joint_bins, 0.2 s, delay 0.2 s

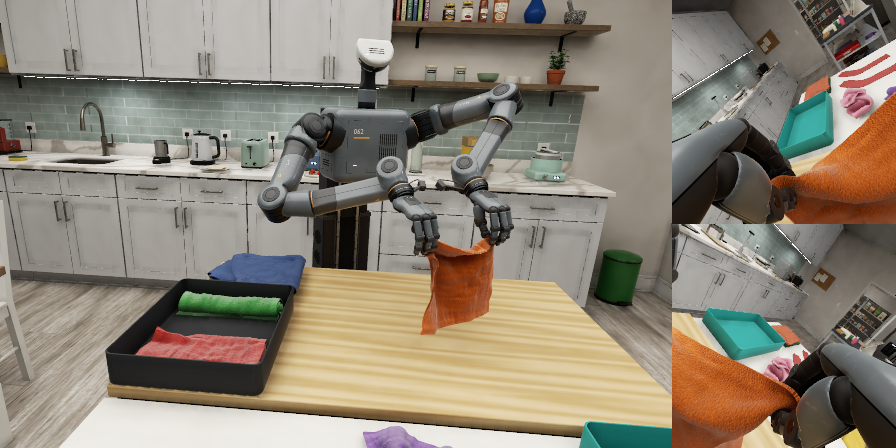R joints 28 39 -42 119 6 -78 63, 596 -111 1053, 25 5 -97, 97 -6 25, 0, tips 17 42 121, 25 58 124, 6 56 123, -13 54 121. L joints 106 57 -126 119 22 -52 121, 612 82 1059, 27 -1 -96, -96 3 -27, 1, tips 17 -41 122, 25 -59 124, 6 -59 125, -13 -54 121. Torso joints 748. Base. Camera 1382 -716 1388, -87 40 -28, 41 91 3

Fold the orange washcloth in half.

127 128 128 128 128 129 128 0 128 128 128 128 128 128 128 128 128 128 128 128 98 133 160 128 127 116 106 0 128 128 128 128 128 128 128 128 128 128 128 128 129 128 128 128
